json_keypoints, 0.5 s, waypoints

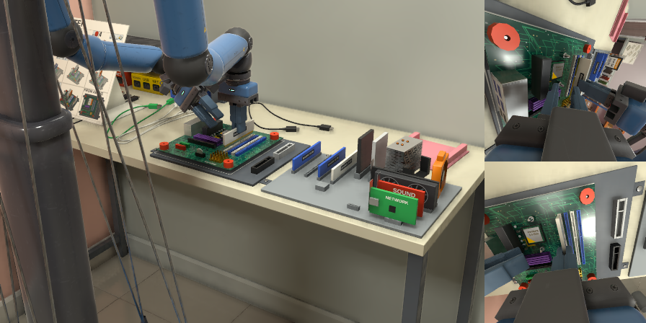R 436 -100 890, 0 0 -100, 0 -100 0, 5. L 446 -12 891, 0 -79 -62, 0 -62 79, 26. Base. Camera -798 -1001 1489, 74 53 -42, 58 -82 -3
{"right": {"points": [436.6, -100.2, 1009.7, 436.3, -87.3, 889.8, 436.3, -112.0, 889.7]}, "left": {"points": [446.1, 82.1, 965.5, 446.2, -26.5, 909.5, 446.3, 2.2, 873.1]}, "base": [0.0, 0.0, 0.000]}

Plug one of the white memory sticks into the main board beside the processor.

{"right": {"points": [443.2, -100.2, 1001.7, 437.8, -90.1, 881.8, 437.7, -110.1, 881.8]}, "left": {"points": [446.0, 82.0, 965.6, 446.1, -26.6, 909.5, 446.2, 2.1, 873.1]}, "base": [0.0, -0.1, 0.000]}
